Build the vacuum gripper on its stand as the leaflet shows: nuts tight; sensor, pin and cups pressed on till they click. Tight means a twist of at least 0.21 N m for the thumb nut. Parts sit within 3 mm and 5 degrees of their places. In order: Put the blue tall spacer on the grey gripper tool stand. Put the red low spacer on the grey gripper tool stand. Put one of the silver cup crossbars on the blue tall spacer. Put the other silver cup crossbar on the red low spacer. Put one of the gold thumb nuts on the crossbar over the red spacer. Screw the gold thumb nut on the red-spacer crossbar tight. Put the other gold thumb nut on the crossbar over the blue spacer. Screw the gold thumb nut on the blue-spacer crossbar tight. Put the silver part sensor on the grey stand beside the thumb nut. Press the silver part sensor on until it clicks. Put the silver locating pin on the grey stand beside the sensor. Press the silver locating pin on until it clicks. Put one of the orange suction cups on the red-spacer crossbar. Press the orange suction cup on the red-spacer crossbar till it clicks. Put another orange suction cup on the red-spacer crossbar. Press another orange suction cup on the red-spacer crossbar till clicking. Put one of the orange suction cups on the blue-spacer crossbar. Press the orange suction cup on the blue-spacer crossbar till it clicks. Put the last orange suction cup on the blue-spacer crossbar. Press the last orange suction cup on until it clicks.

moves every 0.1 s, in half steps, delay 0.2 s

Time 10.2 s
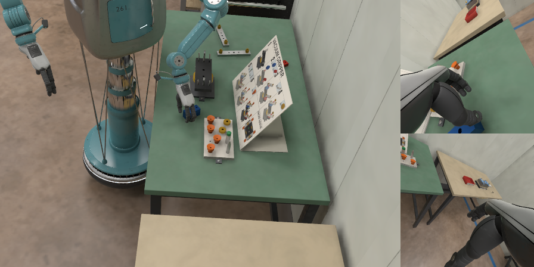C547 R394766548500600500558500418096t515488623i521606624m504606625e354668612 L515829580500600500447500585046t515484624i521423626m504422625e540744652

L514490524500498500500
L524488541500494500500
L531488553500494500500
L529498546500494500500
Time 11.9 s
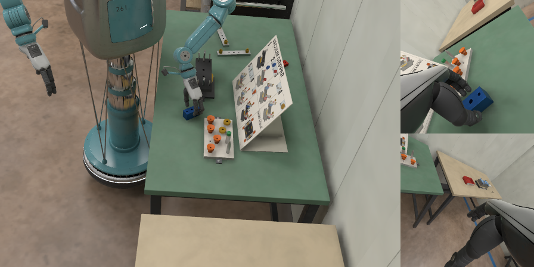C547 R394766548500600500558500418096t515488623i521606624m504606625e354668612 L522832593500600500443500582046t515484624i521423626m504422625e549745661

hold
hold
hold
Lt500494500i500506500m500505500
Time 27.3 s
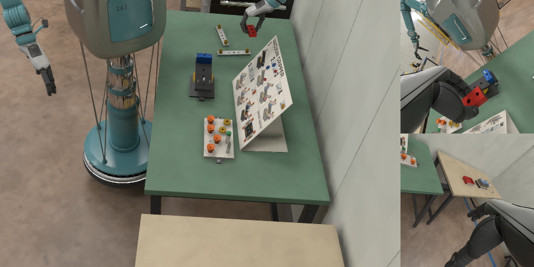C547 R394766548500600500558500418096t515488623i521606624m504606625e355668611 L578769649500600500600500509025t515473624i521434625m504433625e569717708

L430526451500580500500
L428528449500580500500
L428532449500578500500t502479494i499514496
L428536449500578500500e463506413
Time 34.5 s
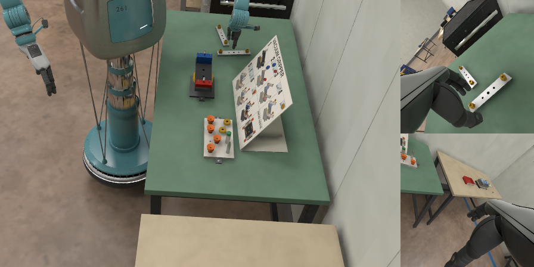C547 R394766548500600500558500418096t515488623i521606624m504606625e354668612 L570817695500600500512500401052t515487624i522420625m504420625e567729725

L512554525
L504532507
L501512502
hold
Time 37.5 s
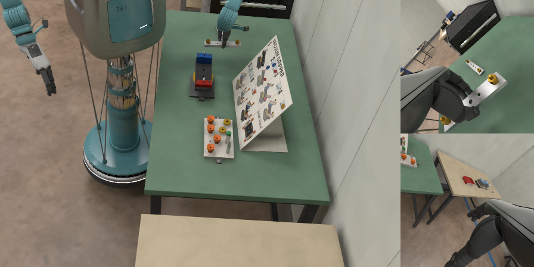C547 R394766548500600500558500418096t515488623i521606624m504606625e354668612 L554804673500600500506500400027t515475625i521434626m504433625e569729709

L426470453500510500500e486472420
L447506469501508502500e485484435
L471534482
L490532492t501491498i500506498
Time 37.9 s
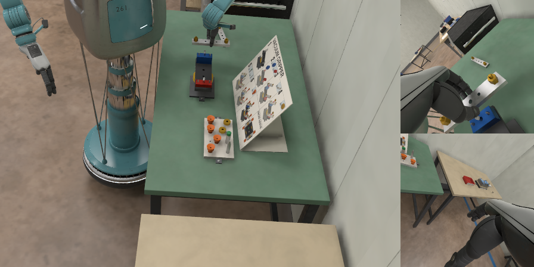C547 R394766548500600500558500418096t515488623i521606624m504606625e354668612 L539794661501600500500500400026t515474624i521434626m504433625e567724692

L499512498498500501500
Lt501490498
Lt501489498i500507499
L500500500t501488497i500508498m500504498
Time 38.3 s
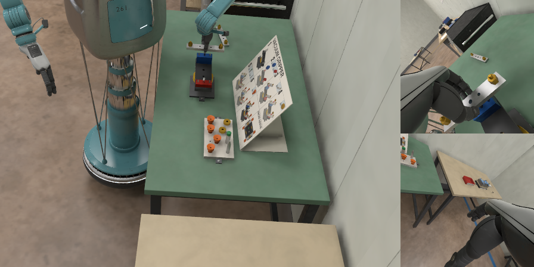C547 R394766548500600500558500418096t515488623i521606624m504606625e354668612 L535799658500600501498501400026t515474624i521434625m504433625e566725686

L501502502
L499506503497500499500t501490498i500507498m500504499
L499506503
L499508503m500503499
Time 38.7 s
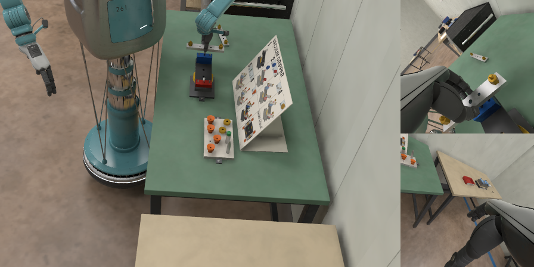C547 R394766548500600500558500418096t515488623i521606624m504606625e354668612 L535799658500600500498500400026t515474624i521434625m504433625e566725687

L501516502t501490498i499506499
L500522500t501491498i499505499
L500524500
L500522500t501492498
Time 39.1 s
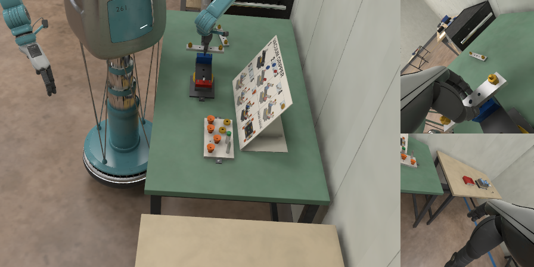C547 R394766548500600500558500418096t515488623i521606624m504606625e354668612 L535801659500600499498499400026t515475624i522434625m504433625e566726687

L500518500t500493498
L500516500m500502499
Lt500492498
L500502500t501490498i500507498m500503499
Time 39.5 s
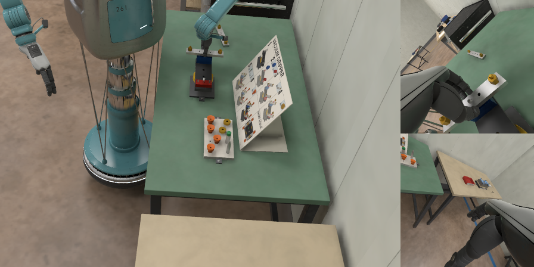C547 R394766548500600500558500418096t515488623i521606624m504606625e354668612 L535807659500600499498499400026t515475624i521434626m504433625e566729686

Lt501488497
Lt501487497i500508498m501504499
L500500500t501490498i500506498m500503499
Lt500497500i500502500m500501500
Lt500501500i500499500m500499500
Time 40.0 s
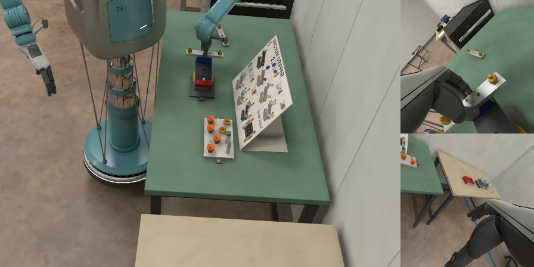C547 R394766548500600500558500418096t515488623i521606624m504606625e354668612 L535808659500600499498499400026t515474624i521434626m504433625e566729686

Lt500501500i500499500m500498500
Lt500502500i500498500m500498500
Lt500502500i500497500m500497500
Lt500506500i500493500m500494500
Lt500511500i500488500m500489500
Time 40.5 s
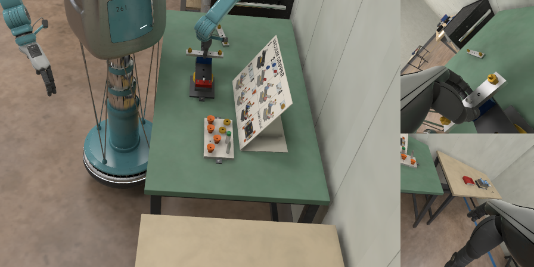C547 R394766548500600500558500418096t515488623i521606624m504606625e354668612 L535808659500600499498499400030t515477624i521432626m504432625e566729686

Lt500508500
hold
hold
hold
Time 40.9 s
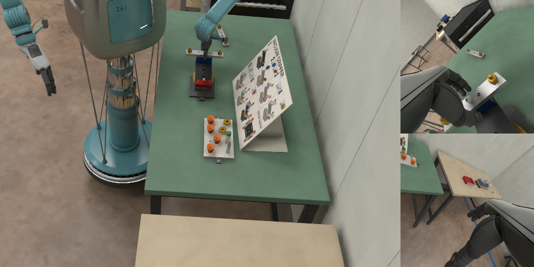C547 R394766548500600500558500418096t515488623i521606624m504606625e354668612 L535808659500600499498499400050t515486624i521421626m504421625e566729686

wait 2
L500494500
L499470498500494500500
L499442494500486500500
L499434475500460500500
L499440459500436500500e501472506
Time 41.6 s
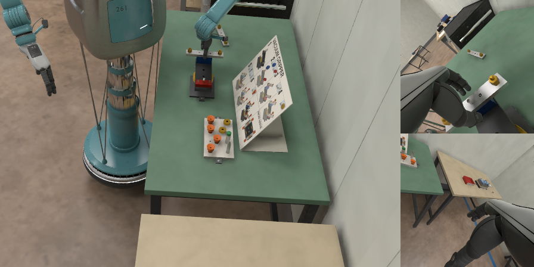C547 R394766548500600500558500418096t515488623i521606624m504606625e354668612 L535805659500600499499499400051t515486624i521420626m504420625e566728687

L503462461500424500500e503482512
L508482479500422500500
L520502523501422502500
L531510568501424502500
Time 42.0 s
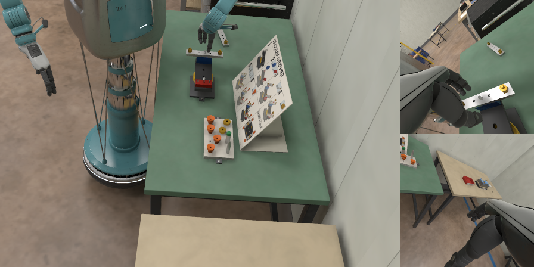C547 R394766548500600500558500418096t515488623i521606624m504606625e354668612 L535793652501600499538499408051t515486624i521420626m504420625e566723689

L536518604500430500500
L536522620498440501500
L535524628498448501500
L535526628500454500500
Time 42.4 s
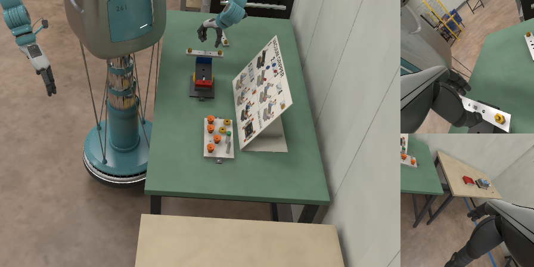C547 R394766548500600500558500418096t515488623i521606624m504606625e354668611 L541795664501600500581499442051t515486624i521420626m504420625e569725711

L534528629503458501500
L532532630503460501500e428514626
L533536627500462500500e421514611
L532538625500464500500e422512592
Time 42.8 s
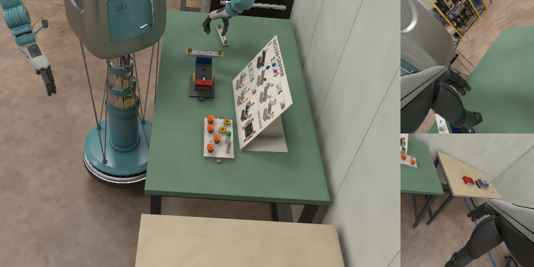C547 R394766548500600500558500418096t515488623i521606624m504606625e354668611 L548800691500600499596500474051t515486624i521420626m504420625e560728745

L532544622502466499500e430504571
L530552619503466501500e445502548
L530566610503468501500e470502527
Re499502503 L527578593502472499500e491506508
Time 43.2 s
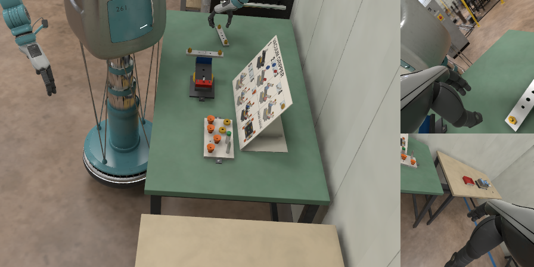C547 R394766548500600500558500418096t515488623i521606624m504606625e354668612 L555809717500600499600500501051t515486624i521420626m504420625e544730765

L519578561501482497500e517500485
L510568529e536496470
L503540510502498499500e530496473
L501514502
